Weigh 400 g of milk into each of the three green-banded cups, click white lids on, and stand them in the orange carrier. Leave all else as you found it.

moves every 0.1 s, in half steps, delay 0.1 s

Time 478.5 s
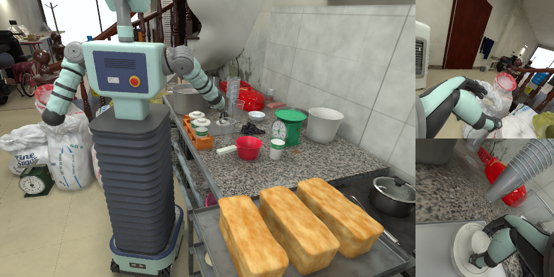C528 R533673647500600500556500583044t513512604i518568606m504569605e511599561 L284609608507541591600493496053t513494605i518428606m503428605e326608499

Rt504536487i499473493m500484496
Ri499473493
hold
R500494500t503533489i499475494
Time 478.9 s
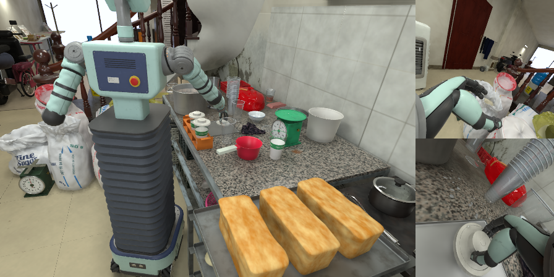C528 R533673647500600500556500583038t513515604i518566605m503566605e511599561 L284609608507541591600493496053t513494605i518428606m503428605e326608499

R501472498t503530490i500479495m501489497
R504446493500502500500t502527492i500482496m501490498e532494471
R514424482500506500500t502523494i500484497m500492499
R526416464500512500500t502521495i500486497
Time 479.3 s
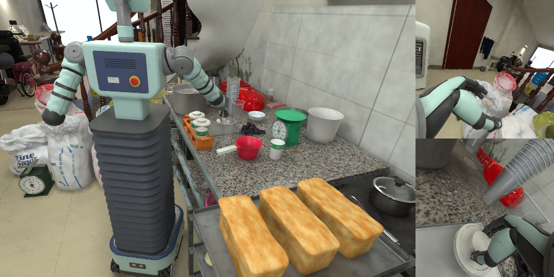C528 R534668647500600500557500582037t513515604i517565605m504565605e515599558 L284609608507541591600493496053t513494605i518428606m503428605e326608499

R540424442500520500500t501519495i500487497m500493498
R555436425500526500500t501518496i500487498
R566446414500530500500t501519496
R570452407500532500500t502525494i500483497m500492498
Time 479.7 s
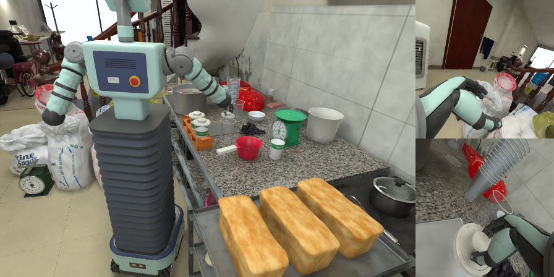C528 R542652635500600500568500574038t513515604i517565605m504565605e524598544 L284609608507541591600494496053t513494605i518428606m503428605e326608499

R572456404498534501500t502528492i500481496m500491498
R571458402498534501500t502530491i500481495m500490498e530478428
R569462401498534501500t503532490i500478494m500488497e527474429
R569464401500534500500t503531490
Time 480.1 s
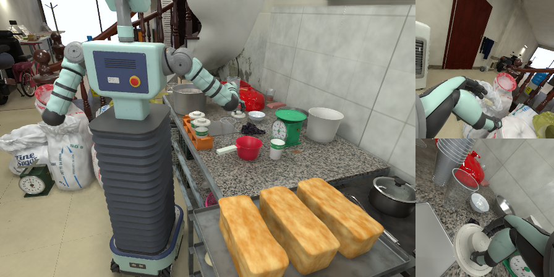C528 R558642614500600501584500555037t513515604i518565605m504565605e531594527 L284609608507541591600494496053t513494605i518428606m503428605e326608499

R566468400499534498500t503530491i499480495
R564472398498536499500t503529492i499481496m500489498
R563476396498536501500t503527493i499482496m500490498
R562480392498536501500t503525493i500484496m500491498
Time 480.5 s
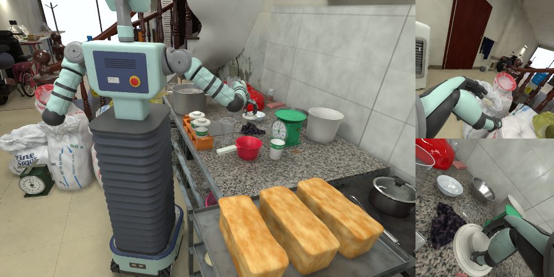C528 R572635592500600501595500531037t512515604i518564605m503564605e535590511 L284608608507541591600494496053t513494605i518428606m503428605e326608499

R562484390498536501500t502523494i499486497m501492498
R560488391499536498500t502521495i499487497m501493498
R559490389499536498500t502520496i499488498e494480446
R557492388498536501500e493480452
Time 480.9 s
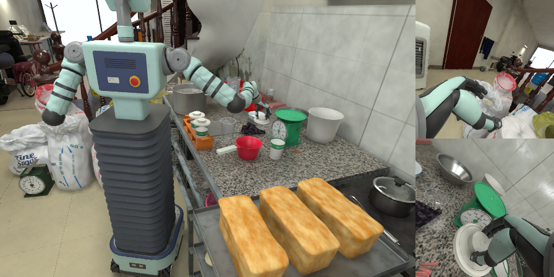C528 R586632568500600501600500505037t513514604i517564605m504564605e534586498 L284608608507541591600494496053t513494605i518428606m503428605e326608499

R556494390498536501500t502521495i500486497e491484459
R551496395498534499500t501523495m500492498e491488467
R540496417498528499500t502526493i500484496m500491497e494490477
R528496443499520498500t502529492i500482496m500490498
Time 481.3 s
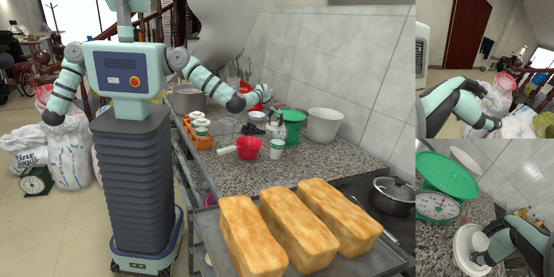C528 R598631544499600501598501479038t513514605i517564605m504564605e532582488 L284608607507541591600494496053t513494605i518428606m503428605e326608499

R515496471499510498500t502529491m500490497
Rt502530491i499481495
Rt503529492i499482496
hold
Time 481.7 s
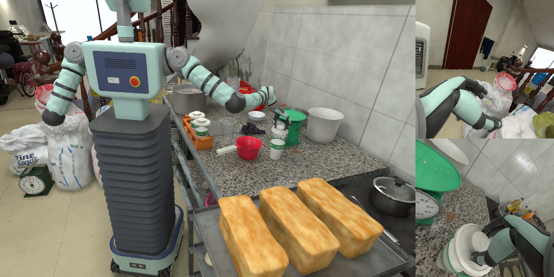C528 R602631536500600501595500470037t513515604i518564605m504564605e532581486 L284608607507541591600494496053t513494605i518428606m503428605e326608499

Rt503527493i499483496m500491498
Rt502525494i499485497
Rt502523494i499486497m500492498
Rt502522494
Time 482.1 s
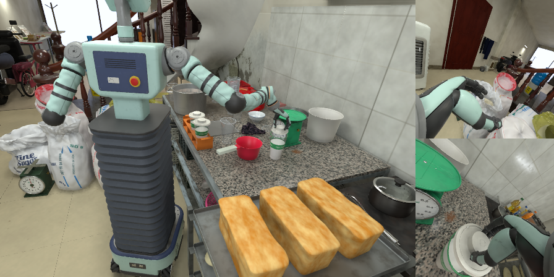C528 R602631536500600501595500470037t513514605i518564605m503564605e532581486 L284608608507541591600494496053t513494605i518428606m503428605e326608499

Rt502521495i500487497m500493498
Rt502522495i500486497m500492498
R499496502t502525494i500484497m500491498
R499496504t502526493
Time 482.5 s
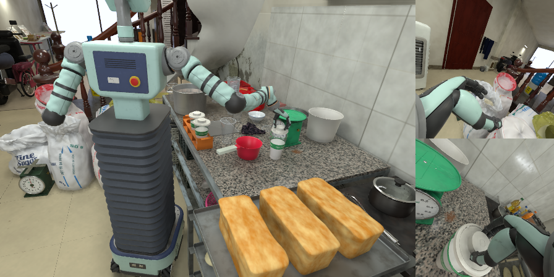C528 R602631536500600500595500470037t513514605i518564605m503564605e532581486 L284608608507541591600494496053t513494605i518428606m503428605e326608499

hold
hold
hold
R498512501t502524494
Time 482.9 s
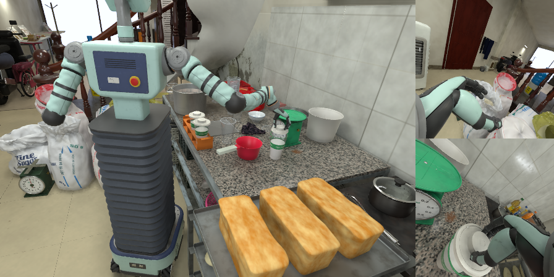C528 R603631537500600501595500470037t513514604i518564605m503564605e532581486 L284608608507541591600494496053t513494605i518428606m503428605e326608499

R500528500
R501526502
R499520502
R498516501
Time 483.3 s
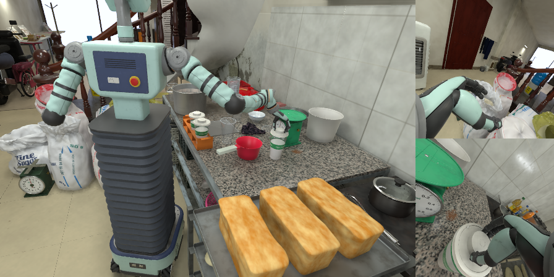C528 R603636537500600500595500470038t513514605i518565606m503565605e531583488 L284608607507541591600494496053t513494605i518428606m503428605e326608499

R499514502
R499514502t502529493i499482496
R499520502t502531491i499481495m501489497
R501528502t502533490i499478495m501488497
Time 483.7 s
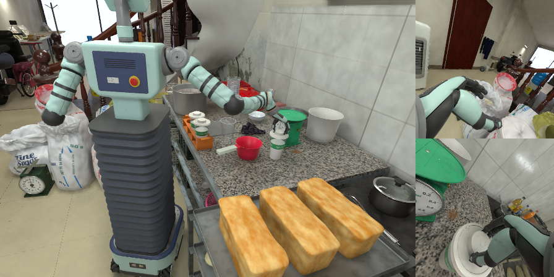C528 R603638537501600501595499470040t513513605i518565606m503565605e531584488 L284609607507541591600493496053t513494605i518428606m503428605e326608499

R501534502t503536488i499476494m501486497
Rt503539486i499473492m501485496
Rt503540485m501484496
hold
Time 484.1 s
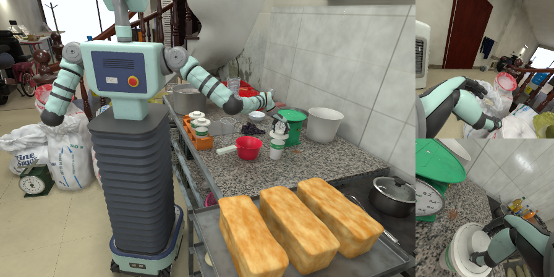C528 R602638537502600501595499470041t513513604i519567606m503567605e531584489 L283609607507541591600493496053t513494605i518428606m503428605e326608499

hold
R502518501
R501502502
R501486502
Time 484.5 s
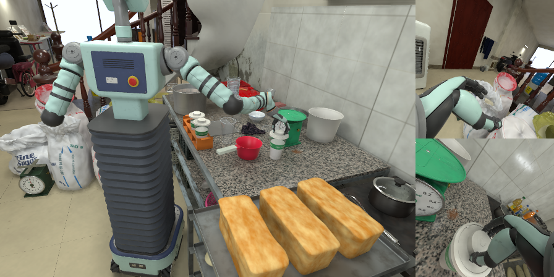C528 R602638537501600501595499470042t513513604i519567605m503567605e531584489 L283609607507541591600493496053t513494605i518428606m503428605e326608499

R501472502t503540486
R498458501t504538487i497474493m501484496
R494456500t504536489i497476494m501485496
R494470502t504534490i498477495m501486497
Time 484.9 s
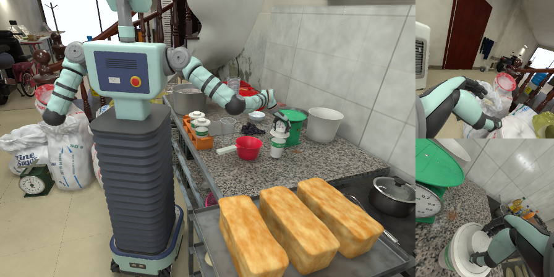C528 R603635537500600501595500470043t512512605i519567605m503567605e531583487 L285608608506541591600494496053t513494605i518428606m503428605e326608499

R499484502t503533491i499478495
Rt503532491m501487497e504494501
Ri498479495
Ri498479496
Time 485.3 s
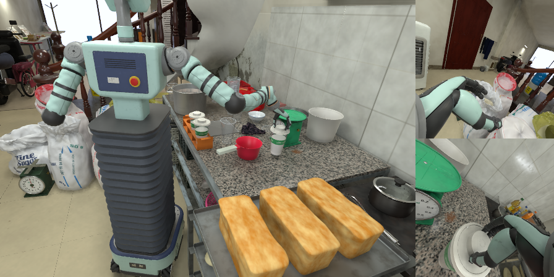C528 R603631537500600501595500470043t513511605i519567605m503567606e532581487 L284608607507541591600494496053t513494605i518428606m503428605e326608499

Rt502534490i498478495
Rt503536489i499476494m501486496
Rt503537488
hold
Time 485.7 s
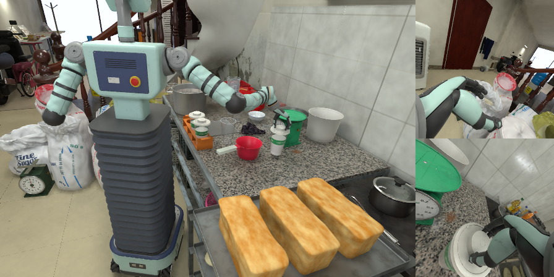C528 R603631537500600500595500470043t513511605i518567606m502567606e532581487 L284608608507541591600494496053t513494605i518428606m503428605e326608499

Rt503536489
hold
hold
hold
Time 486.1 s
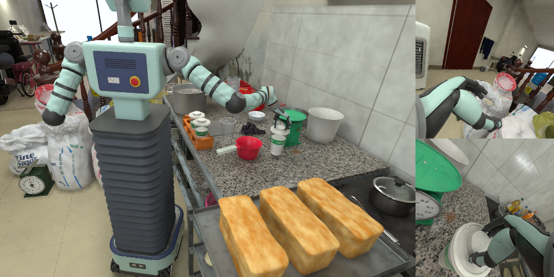C528 R603631537500600500595500470043t513511605i519567605m502567606e532581487 L284608608507541591600494496053t513494605i518428606m503428605e326608499

hold
hold
hold
hold
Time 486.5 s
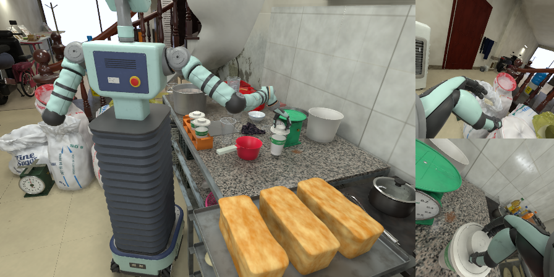C528 R603631537500600500595500470043t513511605i519567605m502567606e532581487 L284608608507541591600494496053t513494605i518428606m503428605e326608499

hold
hold
hold
hold
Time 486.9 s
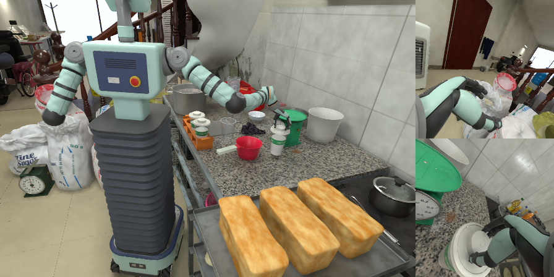C528 R603631537500600500595500470043t513511605i519567605m502567606e532581487 L284608608507541591600494496053t513494605i518428606m503428605e326608499

hold
hold
hold
R490488515500494500500t502535489
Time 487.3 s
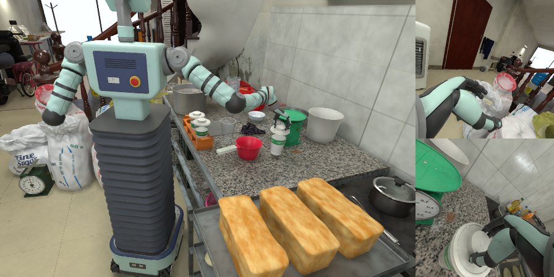C528 R603631537500600500595500470043t513511605i519567605m502567606e532581487 L284608608507541591600494496053t513494605i518428606m503428605e326608499

R482480532500488500500
R472472549500482500500
R466468565500476500500
R460464577500470500500
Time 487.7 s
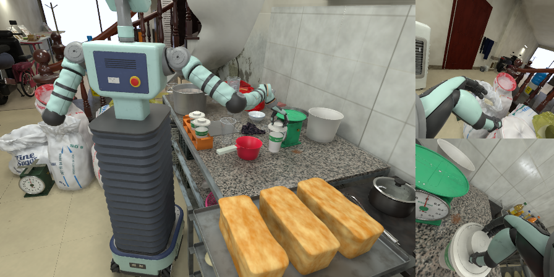C528 R599628543500600500598500478043t513511605i519567605m502567605e532581487 L284608607507541591600494496053t513494605i518428606m503428605e326608499

R456462582500466500500e517486518
R454460585500466500500
R452460585501466502500
R454458585501466502500
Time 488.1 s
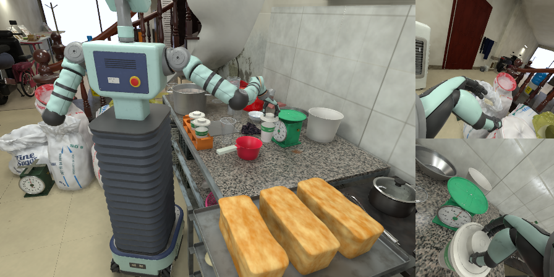C528 R590622560501600500600499503043t513511605i519567605m502567606e536579492 L284608608507541591600494496053t513494605i518428606m503428605e326608499

R454458585500466500500
R454460583500466500500
R451460581501466502500
R448462576502466501500
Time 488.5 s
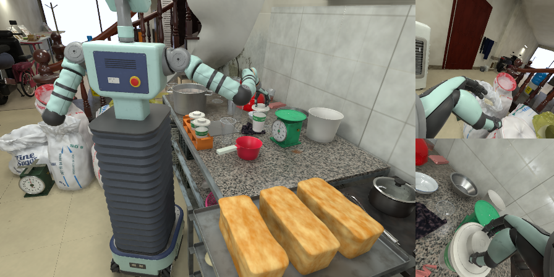C528 R580614579500600499596500528043t513511605i519567605m502567605e540576500 L284608608507541591600494496053t513494605i518428606m503428605e326608499

R445466573502466499500
R441468567500466500500
R436468563501466502500
R432470557502466501500
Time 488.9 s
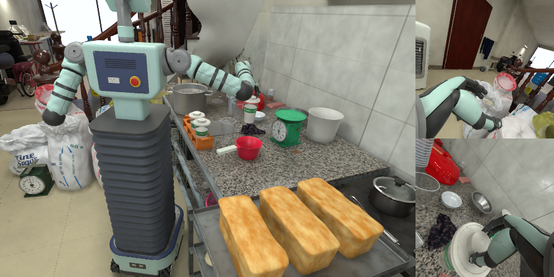C528 R568608595501600499585500552043t513511605i519567605m502567605e543574509 L284608608507541591600494496053t513494605i518428606m503428605e326608499

R429474552502464501500
R426478547501464502500
R423478543501466502500
R419480538501466502500
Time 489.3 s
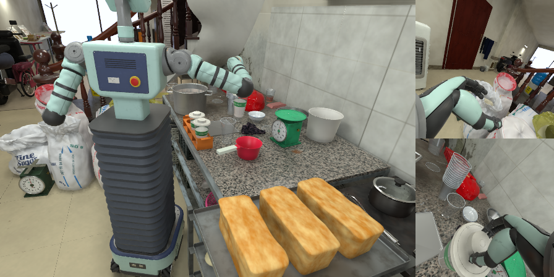C528 R553603606500600500568500573043t513511605i519567605m502567605e544573517 L284608608507541591600494496053t513494605i518428606m503428605e326608499

R416484535500464500500
R411486530501464502500e495512535
R407488525501464502500
R404490519501464502500
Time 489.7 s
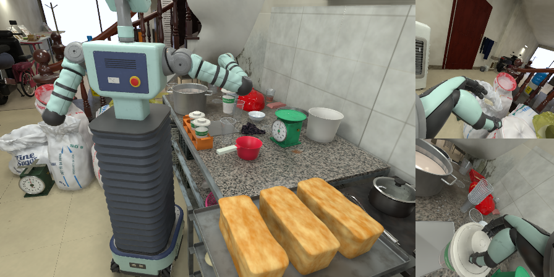C528 R535601614500600499547500588043t513511605i519567605m502567605e544573524 L284608608507541591600494496053t513494605i518428606m503428605e326608499

R401492516501464502500
R400494512501464502500
R397494511501464502500e484522541
R398494513501464502500e480526549
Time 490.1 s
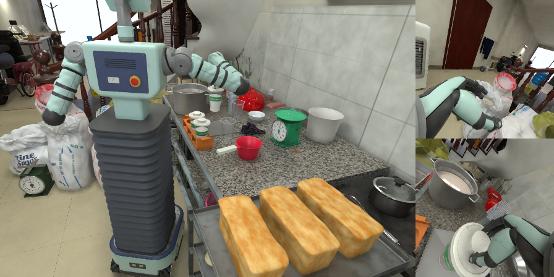C528 R514600618501600499521501598043t513511605i519567605m502567605e542576532 L284609608507541591600494496053t513494605i518428606m503428605e326608499

R400496512501464502500
R406502511501466502500
R416508510501470502500
R430524508501474502500
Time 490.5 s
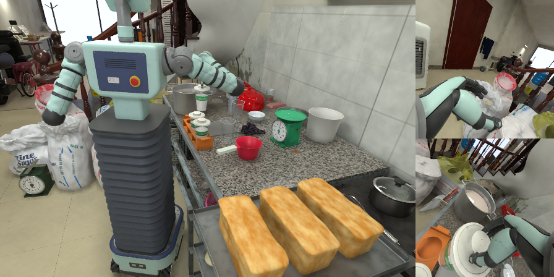C528 R492601620501600499494501600043t513511605i519567605m502567605e537581543 L284609608507541591600494496053t513494605i518428606m503428605e326608499

R445540504501480502500
R465550501501488502500e470546498
R479552499501494502500
R491544498500496500500
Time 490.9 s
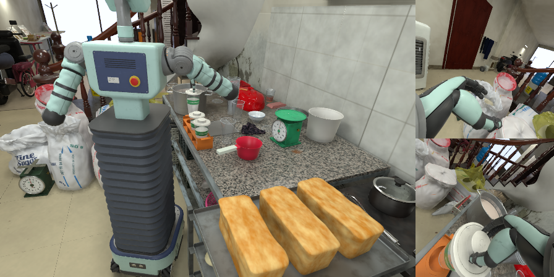C528 R479610622500600499479501598043t513511605i519567605m502567605e531589547 L284609608507542591600493496053t513494605i518428606m503428605e326608499

R498530499
R499514498
hold
hold
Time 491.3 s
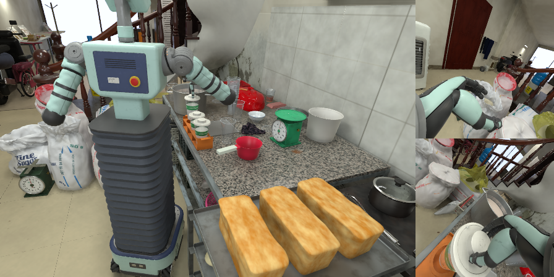C528 R478618622500600499477501597043t513511605i519567605m502567605e529593544 L284609608507541591600494496053t513494605i518428606m503428605e326608499

hold
hold
hold
hold
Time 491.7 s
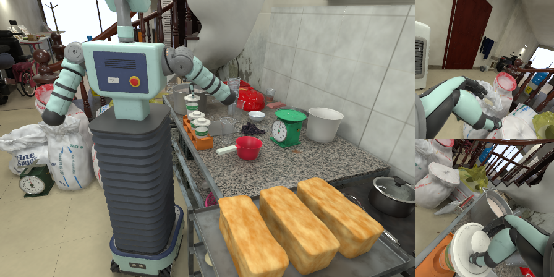C528 R478618622500600499477501597043t513511605i519567605m502567605e529593544 L284609608507541591600494496053t513494605i518428606m503428605e326608499

R501496496
hold
hold
hold
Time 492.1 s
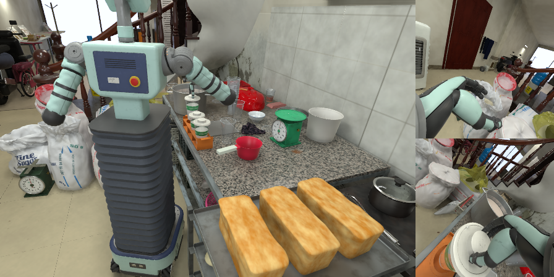C528 R478618622500600499477501597043t513511605i519567605m502567605e529593544 L284609608507541591600494496053t513494605i518428606m503428605e326608499

hold
hold
R498514499
R498534499502500499500
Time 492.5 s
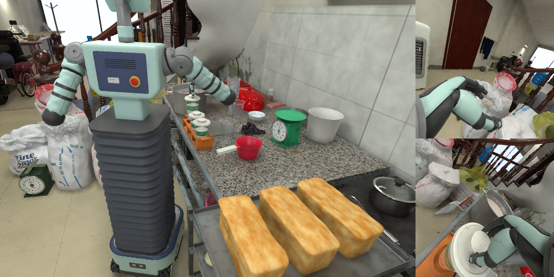C528 R478618622500600499477501597043t513511605i519567605m502567605e529593544 L284609608507541591600494496053t513494605i518428606m503428605e326608499

R498544499
R498546499
R499544498
R502540499
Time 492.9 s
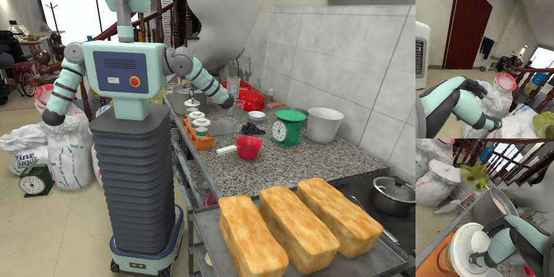C528 R478628622500600500477500597043t513511605i519567605m502567605e526598540 L284609608507541591600494496053t513494605i518428606m503428605e326608499

R500532500
R499524498
R499510498
hold
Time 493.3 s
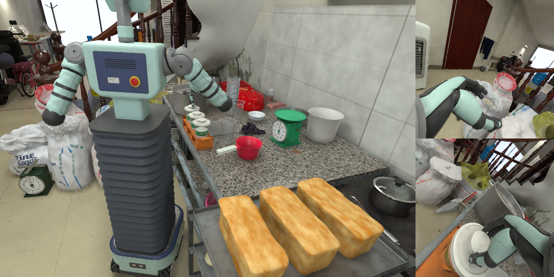C528 R478637622500600500477500597043t513511605i519567605m502567605e524600538 L284609608507541591600494496053t513494605i518428606m503428605e326608499

hold
hold
R500498500t502528494i499482497m501489497
Rt500510499i499494499m500496499
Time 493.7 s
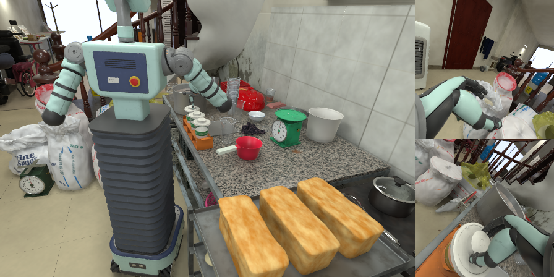C528 R478637622500600500477500597043t513511605i519567605m502567605e524601538 L284609608507541591600494496053t513494605i518428606m503428605e326608499

Rt500499500i500501500m500501500
Rt500499500i500502500
Rt500499500i500502500m500502500
Rt500499500i500502500m500502500
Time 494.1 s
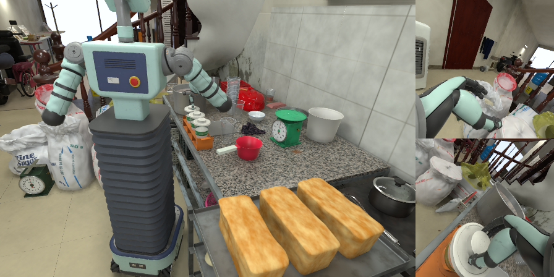C528 R478637622500600500477500597047t513509605i519569605m502568605e524601538 L284609608507541591600493496053t513494605i518428606m503428605e326608499

Rt500495499i500505500m500506500
Rt500489499i499510500m501510500
Rt500487499i499513500m501514500
Rt500492500i499509500m501510500
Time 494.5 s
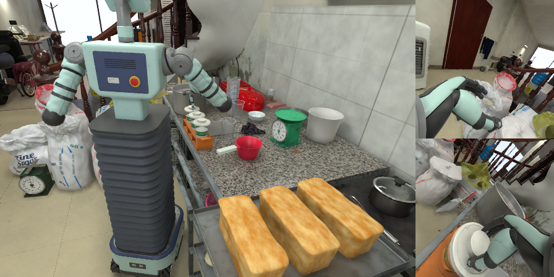C528 R478637622500600500477500597057t513504604i519574606m502574606e524601538 L284609608507541591600493496053t513494605i518428606m503428605e326608499

Ri499502499
Rt500501501i500499500
Ri500499500m500499500
Rm500498500
